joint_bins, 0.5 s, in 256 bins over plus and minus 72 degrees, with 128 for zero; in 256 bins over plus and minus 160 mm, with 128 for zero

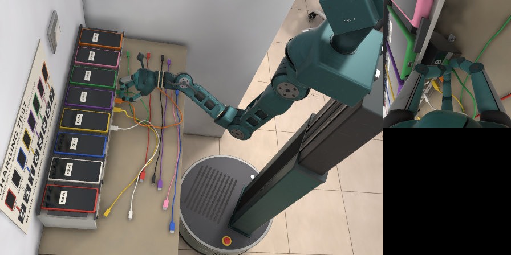R joints 3 3 108 -129 35 -45, 589 67 67, 67 30 -68, -63 -25 -74, 5, tips 0 3 143, 13 8 152, -13 7 151. Torso joints 663. Base. Camera 205 733 1228, 7 -49 -87, -89 -41 17

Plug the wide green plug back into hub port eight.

129 127 129 128 129 128 0 128 117 134 142 136 139 114 136 138 128 128 128 128
